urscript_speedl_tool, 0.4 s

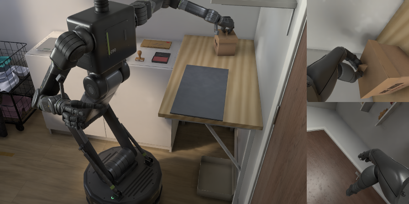R -212 593 753, 95 -10 -28, -30 -38 -88, 96, tips 15 -12 123, 21 106 124, 4 106 125, -13 107 122, -28 104 102. L 469 783 1819, 16 77 61, -98 18 3, 7, tips 15 -33 125, 24 -55 126, 6 -56 126, -10 -43 56, -22 -42 50. Base. Camera 928, -1 60 80, 100 1 0

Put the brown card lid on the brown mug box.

speedl(in_tool([0.000, 0.000, 0.000, 0.00, 0.00, 0.00]), a=5) # right
rq_move(0) # right
set_thumb([0.000, 0.000, 0.000]) # right
set_index([0.000, 0.000, 0.000]) # right
set_middle([0.000, 0.000, 0.000]) # right
set_ring([0.000, 0.000, 0.000]) # right
set_little([0.000, 0.000, 0.000]) # right
speedl(in_tool([-0.027, -0.007, -0.035, 0.00, 0.00, 0.00]), a=5) # left
rq_move(140) # left
set_thumb([0.001, 0.042, -0.001]) # left
set_index([-0.001, -0.051, -0.003]) # left
set_middle([0.000, -0.047, -0.002]) # left
set_ring([0.000, 0.006, 0.019]) # left
set_little([-0.001, 0.003, 0.014]) # left
set_base([0.000, 0.000, 0.000])
